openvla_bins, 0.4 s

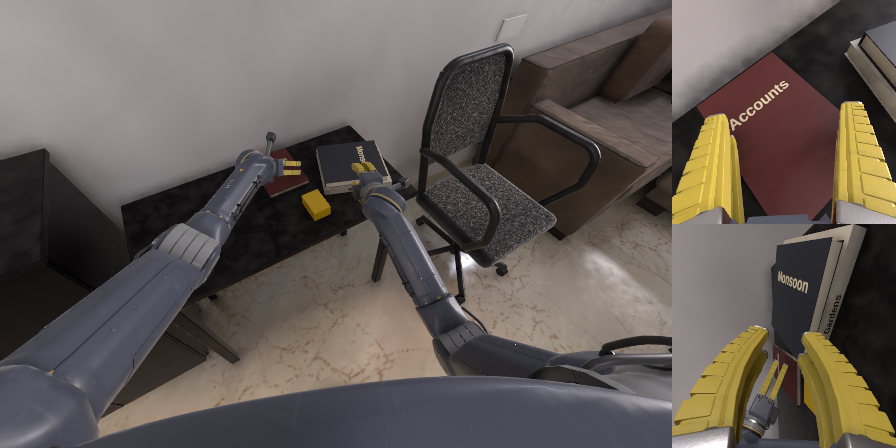R 72 -152 879, -18 -48 86, 8 86 50, 37. L -205 -208 1025, 9 -21 97, 99 10 -7, 110. Camera 736, 0 -60 -80

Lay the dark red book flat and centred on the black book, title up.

105 187 105 144 110 116 163 124 141 138 125 128 128 255
